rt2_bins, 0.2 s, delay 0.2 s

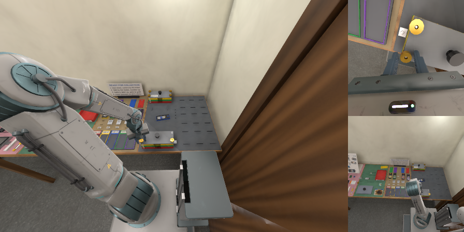R 113 -304 82, 1 0 -100, -93 -37 -1, 33. Base. Head -91 47. Camera -78 70 704, -1 -68 -74, -100 2 0

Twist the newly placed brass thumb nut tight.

0 128 128 129 128 128 214 179 128 128 128 128 128
